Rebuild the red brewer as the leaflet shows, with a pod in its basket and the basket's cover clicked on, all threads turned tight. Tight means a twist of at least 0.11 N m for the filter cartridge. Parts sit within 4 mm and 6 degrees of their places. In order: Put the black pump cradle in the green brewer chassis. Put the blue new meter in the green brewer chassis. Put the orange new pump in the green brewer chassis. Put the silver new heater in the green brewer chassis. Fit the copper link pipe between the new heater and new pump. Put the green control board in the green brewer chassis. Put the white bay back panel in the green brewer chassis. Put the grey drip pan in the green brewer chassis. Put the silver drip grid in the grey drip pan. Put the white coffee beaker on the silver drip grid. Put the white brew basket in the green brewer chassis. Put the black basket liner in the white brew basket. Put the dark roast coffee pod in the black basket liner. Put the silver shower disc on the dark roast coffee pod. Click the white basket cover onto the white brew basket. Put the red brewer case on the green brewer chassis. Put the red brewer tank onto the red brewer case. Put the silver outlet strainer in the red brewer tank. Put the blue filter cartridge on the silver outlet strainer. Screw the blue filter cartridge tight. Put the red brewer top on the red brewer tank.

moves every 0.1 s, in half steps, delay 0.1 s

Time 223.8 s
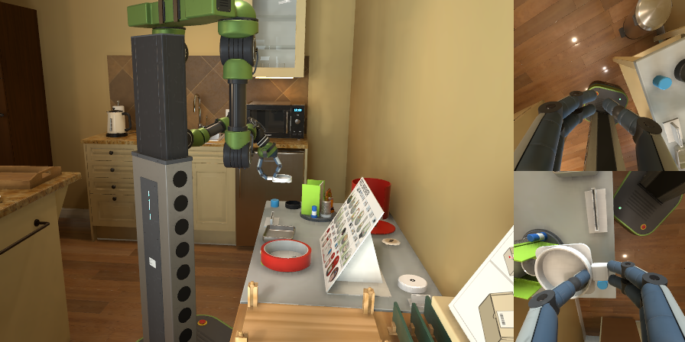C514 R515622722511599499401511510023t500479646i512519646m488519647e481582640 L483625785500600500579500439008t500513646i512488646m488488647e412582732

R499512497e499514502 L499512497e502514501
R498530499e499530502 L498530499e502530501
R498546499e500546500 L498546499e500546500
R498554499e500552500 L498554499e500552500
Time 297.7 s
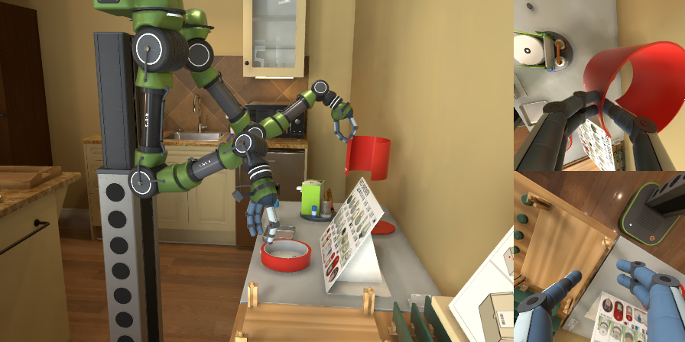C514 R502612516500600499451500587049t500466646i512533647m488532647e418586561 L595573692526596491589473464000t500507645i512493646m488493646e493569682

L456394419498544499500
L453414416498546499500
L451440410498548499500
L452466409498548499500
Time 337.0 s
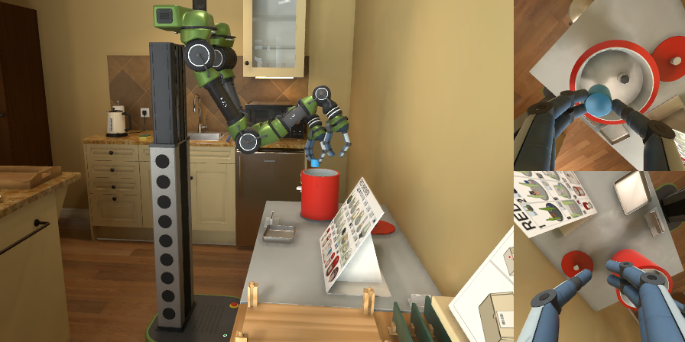C514 R580587672501600500417501555020t500481646i512518647m488518647e490575679 L572603721499600500567501426031t500525644i512476646m488476646e490579769

L542542474499482497500
L516544490
L503534499
hold
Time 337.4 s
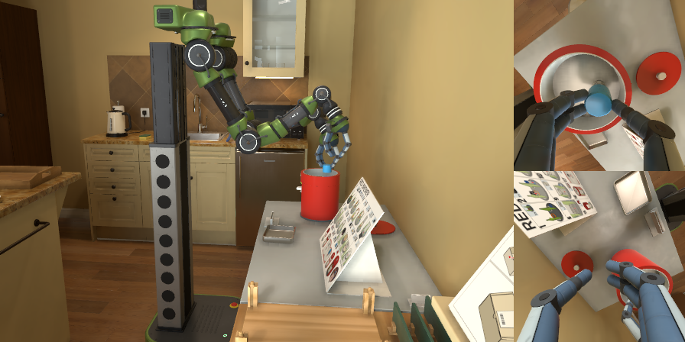C514 R580587672501600500417501555020t500481646i512518647m488518647e490575679 L579609716499600500575500434031t500525644i512476646m488476646e493577767

hold
L499502502
hold
hold
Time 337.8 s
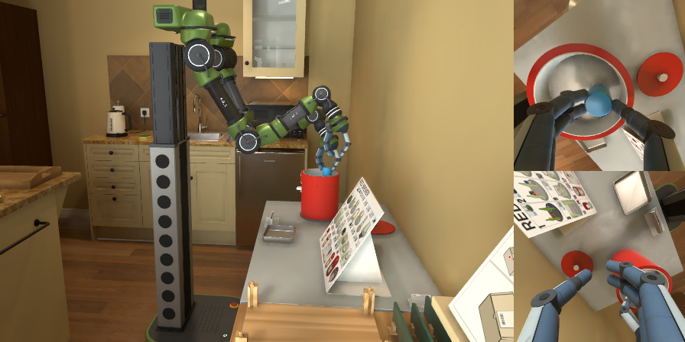C514 R580587672501600500417501555020t500481646i512518647m488518647e490575679 L579611716500600500575500434031t500525644i512476646m488476646e492578767

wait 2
L497502501502500501500
L497506501504500502500
L498510499505500503500
L497514501
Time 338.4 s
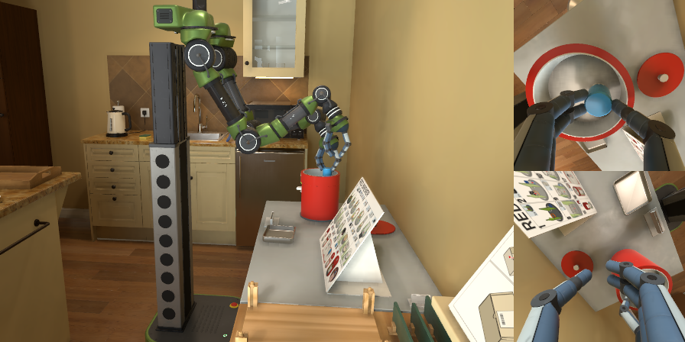C514 R580587672501600500417501555020t500481646i512518647m488518647e490575679 L579612716499600501575501434031t500525644i512476646m488476646e493577767

L497520501
L497524501
L497524501
L497518501
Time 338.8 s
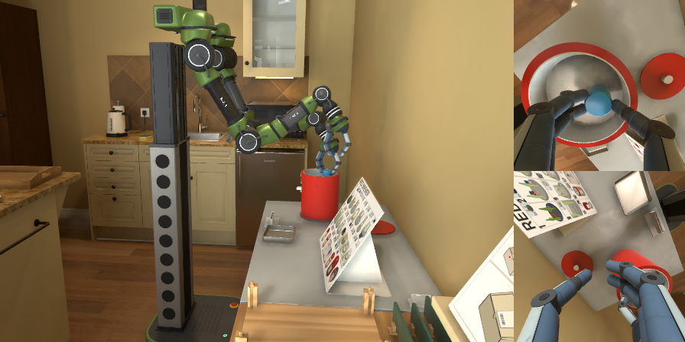C514 R580587672501600500417501555020t500481646i512518647m488518647e490575679 L579615716499600502575502434031t500525644i512476646m488476646e492578767

L497510501
hold
hold
L497502501498500499500
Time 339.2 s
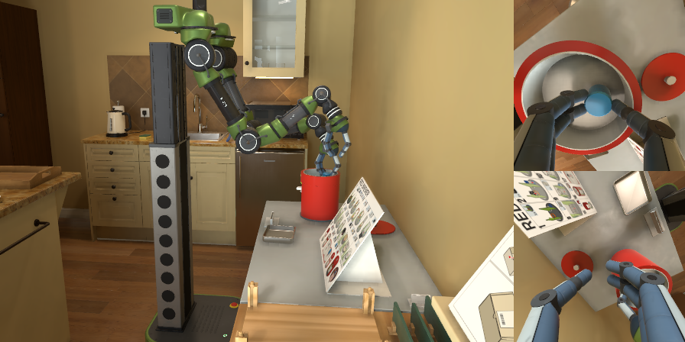C514 R580587672501600500417501555020t500481646i512518647m488518647e490575679 L579618716499600502575502434031t500525644i512476646m488476646e492578767

L497502501496506498500
L495502502496538498500
L495502502498574499500
L496502500498602499500
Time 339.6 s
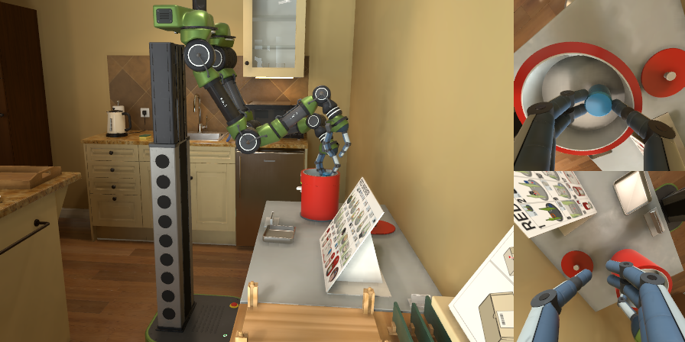C514 R580587672501600500417501555020t500481646i512518647m488518647e490575679 L579618716500600501563501422031t500525644i512477646m488477646e492578768

L498502499498614499500
L497502501497620501500
L497502501497620501500
L497502501497620501500
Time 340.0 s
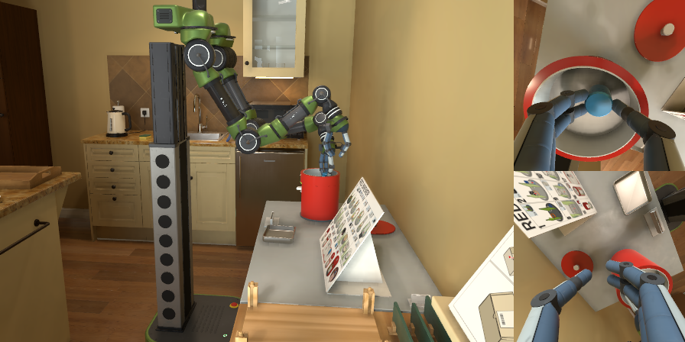C514 R580587672501600500417501555020t500481646i512518647m488518647e490575679 L579618716500600501510501401031t500525644i512477646m488477646e497575768

L497502501499620502500
L497502501499620502500
L497500501499614502500
L496500500499582502500
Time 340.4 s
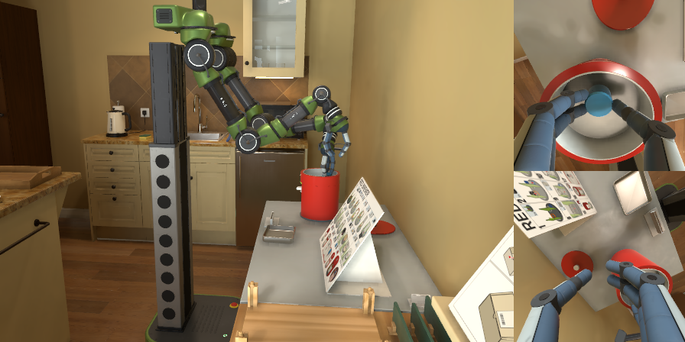C514 R580587672501600500417501555020t500481646i512518647m488518647e490575679 L579618716501600501445501416031t500525644i512477646m488477646e507569765

L496500498499546502500
hold
hold
L497500501
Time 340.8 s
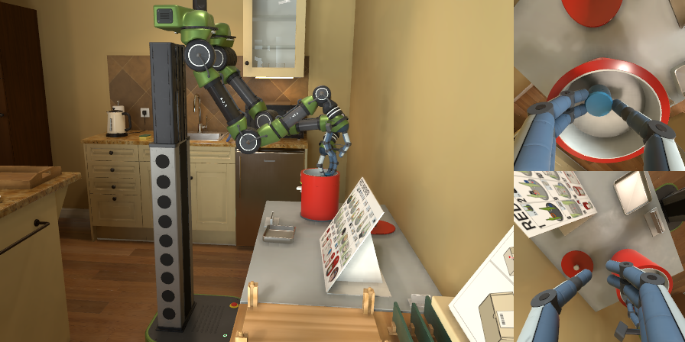C514 R580587672501600500417501555020t500481646i512518647m488518647e490575679 L579618716500600500425500434031t500525644i512477646m488477646e512565762

hold
Lt500493498i500507498m500506498
Lt500499500i500501500m500501500
Lt500501500i500499500m500499500
L496500500t500503500i500497500m500497500
L496502500500478500500t500502500i500498500m500498500
L496500498500436500500
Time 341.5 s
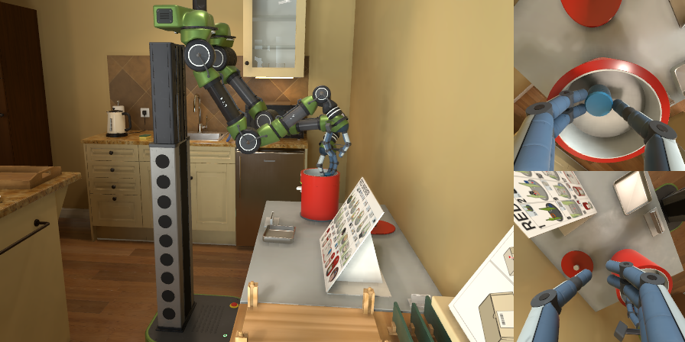C514 R580587672501600500417501555020t500481646i512518647m488518647e490575679 L579618716500600500425500434036t500527645i512474646m488474646e512565762

L497500501500396500500t500499500
L497498501498372499500t500499500
L497498501498366499500
L497496501499364497500
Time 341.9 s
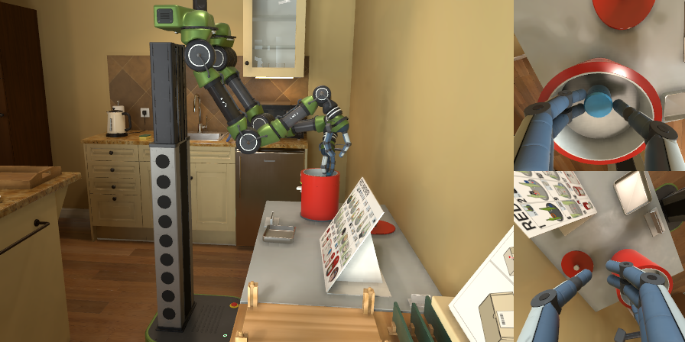C514 R580587672501600500417501555020t500481646i512518647m488518647e490575679 L579618716500600501472501404037t500527645i512474646m488473646e503572767

L498496499499364497500
L498498499499364497500
L499498497498388499500
L498498499497428496500
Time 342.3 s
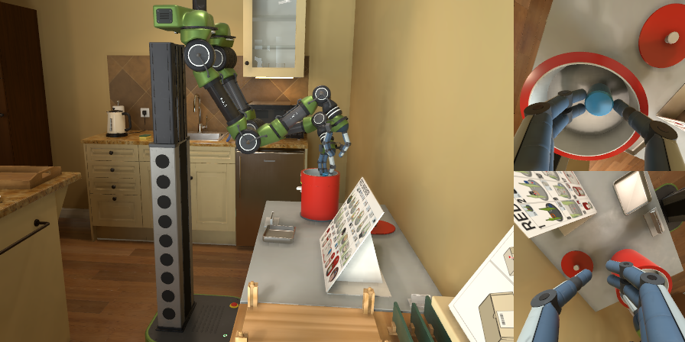C514 R580587672501600500417501555020t500481646i512518647m488518647e490575679 L579618716499600501539501408037t500527645i512474646m488473646e495577768

L498498499499468497500
hold
hold
L497498501500500500500
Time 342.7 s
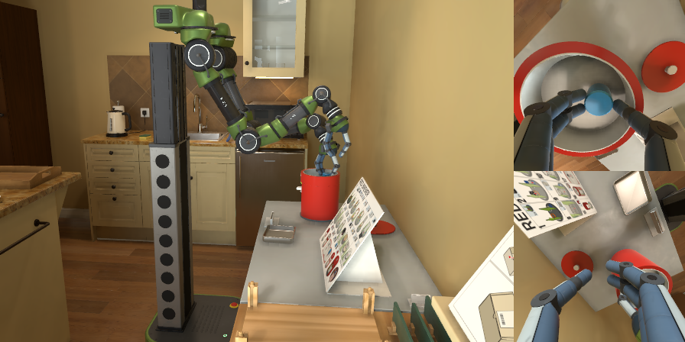C514 R580587672501600500417501555020t500481646i512518647m488518647e490575679 L579618716500600500566500425037t500527645i512473646m488473646e492578768

Lt500498501i500504500m500503501
Lt500497501m500504501
Li500499500
Lt500501500i500499500m500505500
Lt500498499i500503499m500502499
Lt500494498i500506499m500504498
L500500500500508500500
L497500501500544500500t500493498m500505499
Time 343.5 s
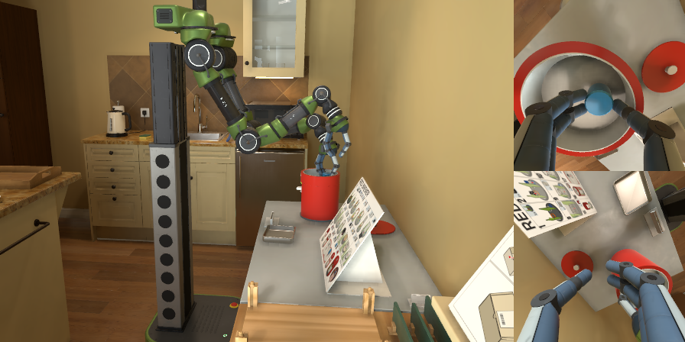C514 R580587672501600500417501555020t500481646i512518647m488518647e490575679 L579618716500600500566500425033t500526645i512475646m488477646e492578768

L497498501500586500500i500505499
L497498501500618500500
L499498502500632500500t500493499i500506499m500505499
L500498500497636501500t500492498i500507498m500506498
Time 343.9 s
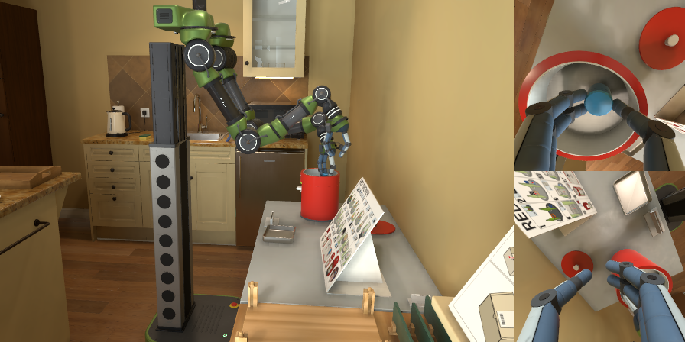C514 R580587672501600500417501555020t500481646i512518647m488518647e490575679 L579618716500600501524501403033t500525645i512475647m488477647e495577768

L500498500497636501500t500491498i500508498m500507498
L498498499499638502500m500508498
L497498501499630502500
L496498500499594502500
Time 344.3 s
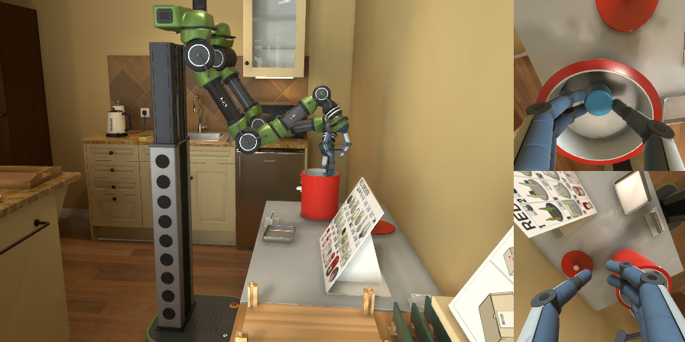C514 R580587672501600500417501555020t500481646i512518647m488518647e490575679 L579618716501600501441501419032t500525645i512475646m488477646e509568764

L496498500498552504500
hold
Lt500492498i500507498m500507498
Lt500494499i500506499m500505499
